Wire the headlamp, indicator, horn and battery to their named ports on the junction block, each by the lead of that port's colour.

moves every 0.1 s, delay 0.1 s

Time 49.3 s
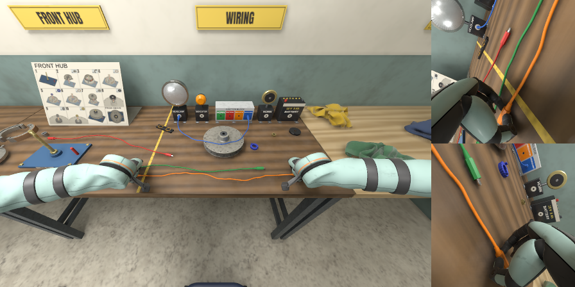C544 R576616326537593501498500600002t515527590i515548591m506537556e621546268 L426616325462592501498500400002t515473590i515452591m506463556e378559265 E500531

R495465498500496501500m500501498 L505465499499504499500m500500498
R494457499500494500500 L507457499499506499500t500494498m500499498
R492453499499493501500t501506498 L510452499500508499500
R490452499499492501500 L512451499500509499500
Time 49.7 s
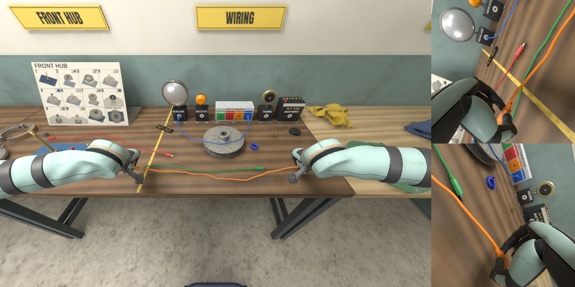C544 R573598326536593503489500599002t514528590i515547592m506538554e623538264 L429598326464593504489500401002t515472590i515452592m506462553e377549264 E500531

R488452499499490501500t501507497m500500499 L514452499499510499500t501493497i502507496
R487452499499488502500t501507498 L516453499499512499500i501507497
R485454499499486502500t501508497i502493496e498482494 L518454499499514498500t501494498
R482457498499485502500t501507497 L521456499498515498500
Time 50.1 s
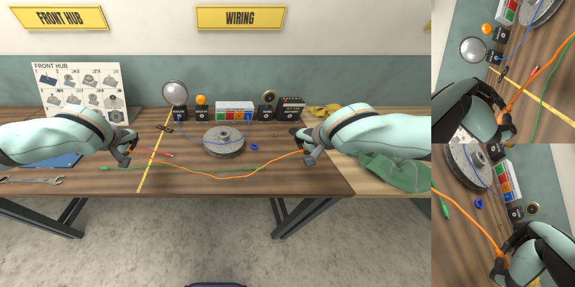C544 R567577326533594508471501596002t515528590i516547592m506538553e623530260 L436577326467594509471499404002t515472590i515453592m506462553e378541264 E500531

R480460498499484502500t501506497i501494496 L523460499498516498500
R480466499499483502500t501507497i500493496 L525466499499517497500
R480472499499483502500t501508496i500492495 L525472499499517497500
R479476499499483503500t501507497i501493496 L525476499499517498500
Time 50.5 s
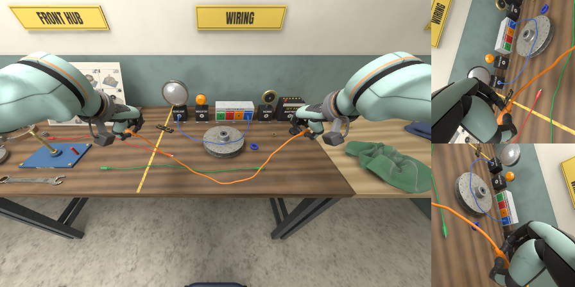C544 R559564326528595514451502587002t515528590i515547592m506538553e621526261 L446564326472595514450498413002t515472590i515453592m506462553e382537269 E500531

R478480499499484503500i501494496 L525479499499517498500
R478483499499484502500t500506497 L526483499499517497500
R478486498499483502500 L527486500499516497500
R478489498499483503500 L526489499499516498500
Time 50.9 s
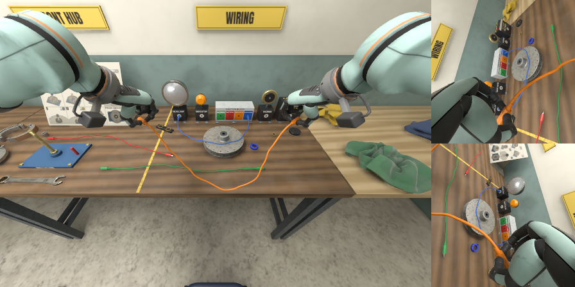C544 R549555326521596518430501571002t515528590i515547592m506538553e618525264 L458555326479596518429498429002t515472590i515453592m506462553e387537275 E500531

R479491499499485502500 L525491499499516498500
R483493499499488502500 L521494499499513498500
R487495499499491502500 L515496499499509498500
R493497498500495501500 L508497499500505499500
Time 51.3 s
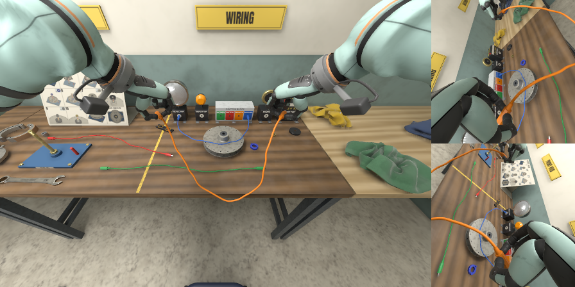C544 R540552326513597520417500555002t515528590i515547592m506538553e615526269 L468553326486597520416499446002t515472590i515453592m506462553e392538280 E500531

hold
R500499498
hold
hold
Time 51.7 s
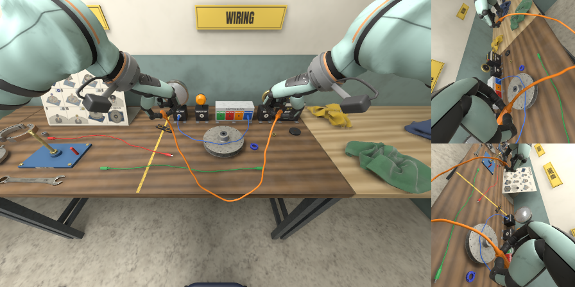C544 R539552326512597521415500553002t515528590i515547592m506538553e615526269 L469552326487597521414500448002t515472590i515453592m506462553e393539281 E500531

hold
hold
L499499498
hold
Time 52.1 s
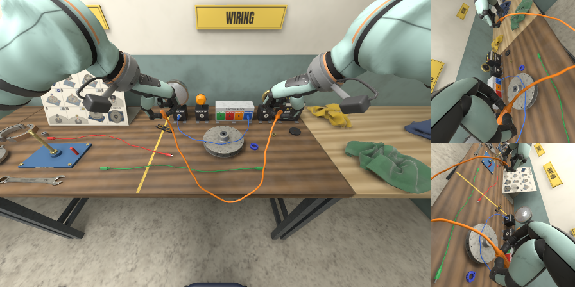C544 R539552326512597521415500553002t515528590i515547592m506538553e615526269 L469553326487597521414500448002t515472590i515453592m506462553e392539281 E500531

hold
hold
B503500500
B513499500
B526498500
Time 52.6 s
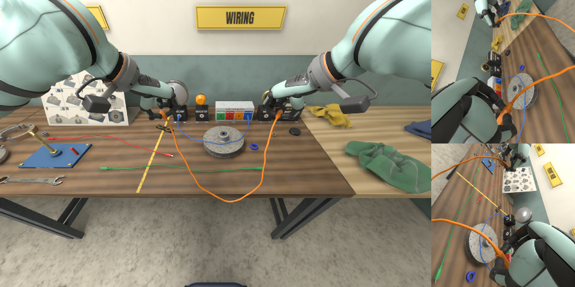C544 R539552326512597521415499553002t515528590i515547592m506538553e615526271 L469552326487597521414500448002t515472590i515453592m506462553e393539283 E500531

B538497501
B546496501
B550496500
B549496500
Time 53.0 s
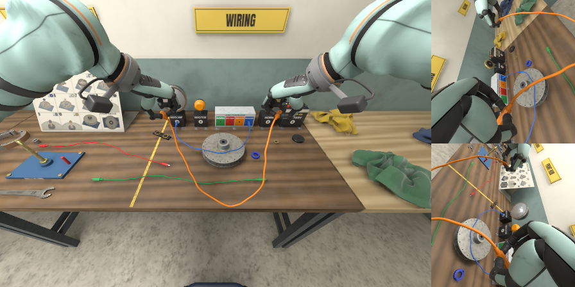C544 R539553327513597521415500553002t515528590i515547592m506538553e615526272 L469553327487597520415500448002t515472590i515453592m506462553e393539284 E500531

B545497501
B536497501
B525498500
B512499500
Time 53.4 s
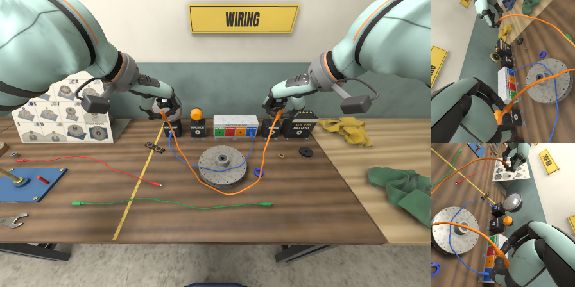C545 R539553325513597521415500553002t515528590i515547592m506538553e616525268 L469553325487597520414500448002t515472590i515453592m506462553e392538280 E500531

hold
Rt501506498i501493496
hold
hold
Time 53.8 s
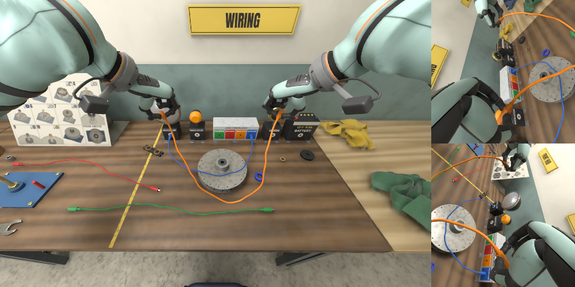C544 R539552325512597521415499553002t515528590i515547592m506538553e615526269 L469552326487597521414500448002t515472590i515453592m506462553e392539281 E500531

hold
hold
hold
hold
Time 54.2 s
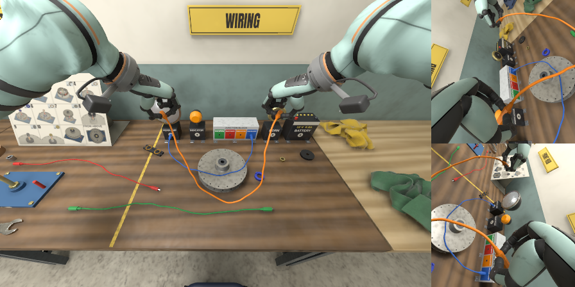C545 R539553326512597521415500553002t515528590i515547592m506538553e615526268 L469553326487597520415500448002t515472590i515453592m506462553e392539280 E500531

hold
hold
hold
L500499500
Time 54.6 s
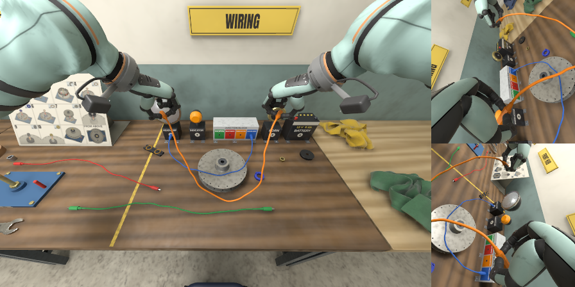C544 R539552326512597521415500553002t515528590i515547592m506538553e615526269 L469553326487597521415500448002t515472590i515453592m506462553e392539281 E500531

hold
hold
hold
hold
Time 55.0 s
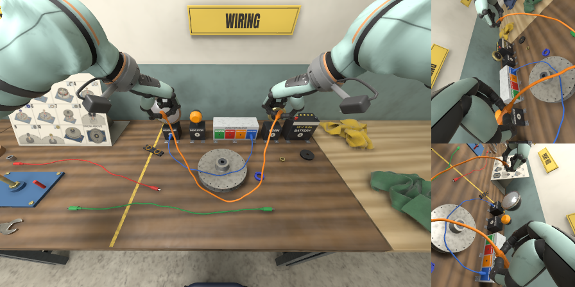C544 R539552326512597521415500553002t515528590i515547592m506538553e615526269 L469553326487597521414500448002t515472590i515453592m506462553e392539281 E500531

R498505508500496500500 L502505508500504500500
R495512518500492500500 L505511518501508500500
R492519529500487500500 L508519528501512500500t500493497i501507495
R490524535501484500500t501508497i502491495 L510525535501516500500t501492496i502509494
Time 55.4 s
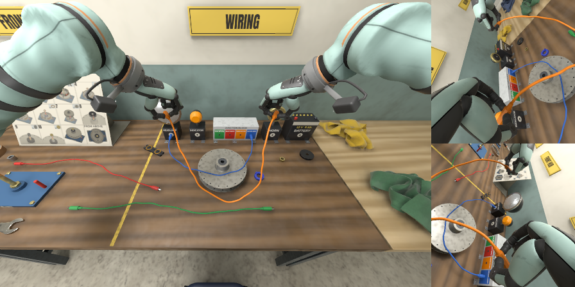C544 R538556332511597522411500545002t515528590i515547592m506538553e612531275 L471556332489597522410500456002t515472590i515453592m506462553e396545285 E500531

R490529537501483500500t501509496i502490494 L510530538502517500500t501490496i502510494
R490532536501483500500t501511496i502489493 L510532537502517500500t501489495i502511493
R490535534502484500500t502512495i502488492 L510534534502516500500t501488494i502512492
R491537531502486500500t502513494i501487491 L509537530502514500500t501487493i501513491
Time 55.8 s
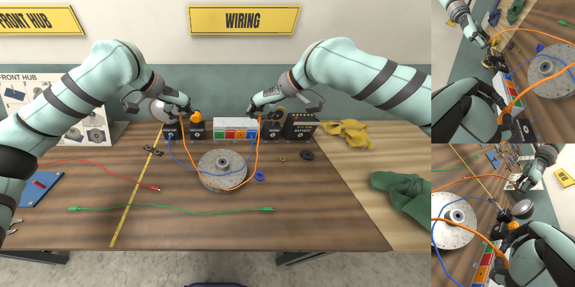C545 R533570348505597524402500521002t515528590i518547592m506538553e603543285 L476570349495597525402500480002t515472590i517453592m506462553e406557291 E500531

R492542525501488500500 L508542525502512500500
R493546520501490500500 L506546521502509500500
R495547516501493500500 L505548517502507500500t502487494
R496547513501495499500 L504547514501505500500
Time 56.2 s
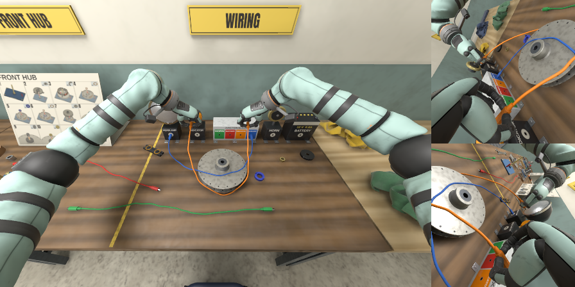C545 R529593360500597525400499502002t515528590i516547592m506538553e594556291 L479593361500596527400501498001t514471590i516453592m506462553e416569293 E500531

R497542510501497499500e482522506 L503541510501503500500
R498534507501498500500 L502534507501502501500
R499522504 L501523504
R500513502t501511495i503489492 L500512501
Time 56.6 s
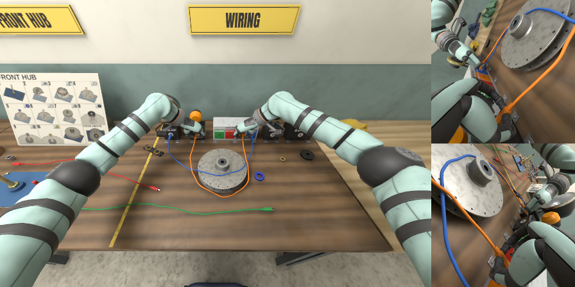C545 R528608364499597525400500498002t515528590i516547592m506538553e588564292 L480608365501596527400500502001t514471590i516453592m506462553e421576293 E500531

Rt501507497i502492495 L499504499t502491496i501510494m500500499
Rt500505498i501494496 L499500499t502495498i501506496
hold
R500499498 Li499507496
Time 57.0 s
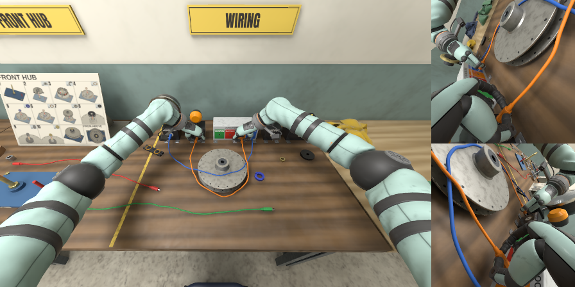C545 R529610365499597526400500498002t515527590i516547592m506538553e588565293 L480611365500596528400500502002t515472590i518453592m506462552e422576293 E500531

hold
hold
L500497498
hold
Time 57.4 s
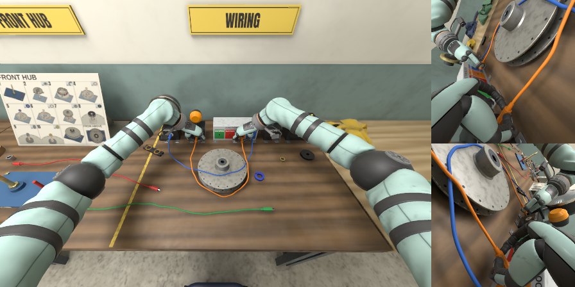C545 R529611365499597526400500499002t515527591i515547592m506538553e588565293 L480611365500596528400500502002t515472590i517453592m506462552e422576293 E500531

hold
L500498499
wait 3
R499498501501498500500 L500498500502496499500
R499498502502497500500 L501498502503493499500
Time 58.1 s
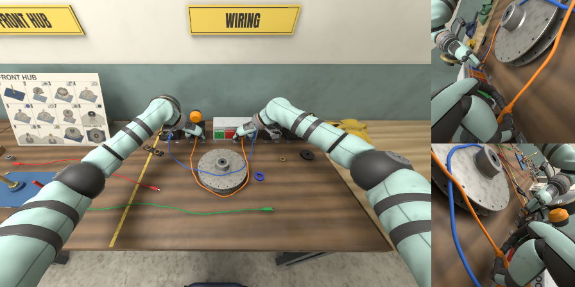C545 R529611365499597526400500498002t515527591i515547592m506538553e587566293 L480610365500596528400500501002t515472590i517453592m506462552e421577293 E500531

R499498503 L500498503502495500500
R500498503 L500498503
R500498503 L501498503
R500498503 L500499503
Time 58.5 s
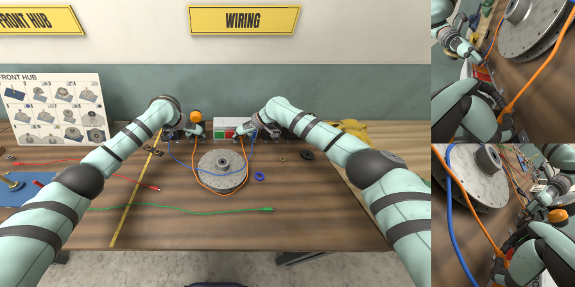C545 R528610367499596527400500496002t515527591i515547591m506538553e585566294 L481610368499595530400501495002t515472590i517453592m506462552e422577293 E500531

R500498503 L500498503
R500498502 L500498502
Rt500507498i502493496
Rt500508497i502492495 Lt502493497i500507495
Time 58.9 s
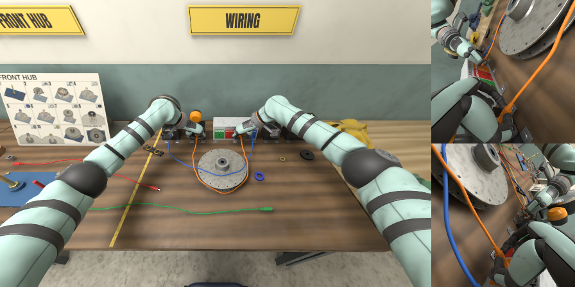C544 R528610368499596527400500496002t516527591i516547591m506538553e584566295 L481610369499595530400501495002t516472590i517453592m506462552e423576294 E500531

Rt500510496i502490494 Lt502492497i500509495
Rt500511495i501489493 Lt502490496i501510494
Rt500512494i501488492 L499498500t502489495i502511493
R500498500t500514493i502487491 Lt502488494i503512492
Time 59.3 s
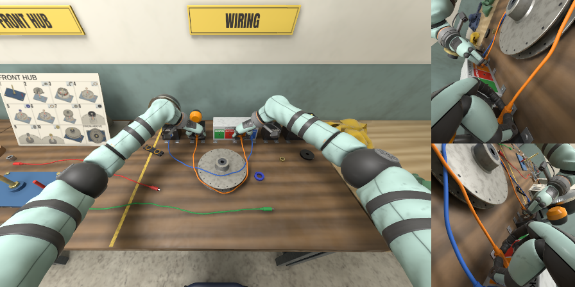C545 R528610368499596527400500496002t516528591i516547591m506538553e583566294 L481610369499595530400501495002t516472590i515453592m506462552e423576294 E500531

Lt501487494i503513491
hold
hold
hold
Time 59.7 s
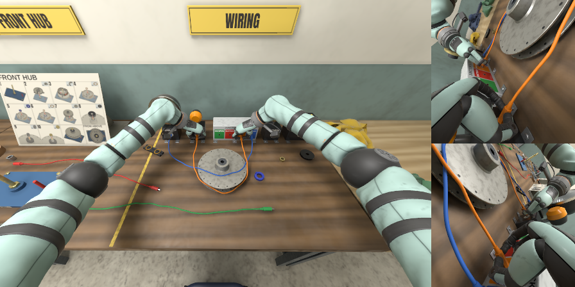C545 R528610369499596527400500496002t516528591i516547591m506538553e583566295 L481610369499595530400501495002t516472590i515453592m506462552e423576294 E500531

hold
hold
R500499501501499500500t502521487i504481485m500500501 L498499501501500500500t502479487i505520484m500500501
R501499503503499499500t504529478i507475475 L498499502502500500500t504472478i507525474
R502499505504500499500t504529477i507475474 L497499504503500500500t504471477i507526473
